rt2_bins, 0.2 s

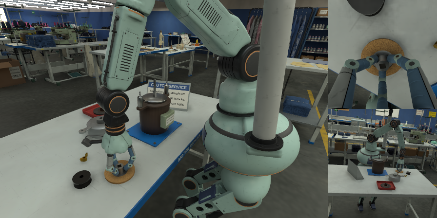R 300 281 23, 0 1 -100, 2 -100 -1, 25, tips 0 -19 148, 18 10 148, -18 11 147. Base. Camera 18 650 467, 29 -85 -44, -94 -34 3

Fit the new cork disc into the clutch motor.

0 128 128 128 128 128 128 239 128 135 125 121 123 124 135 123 124 128 128 128
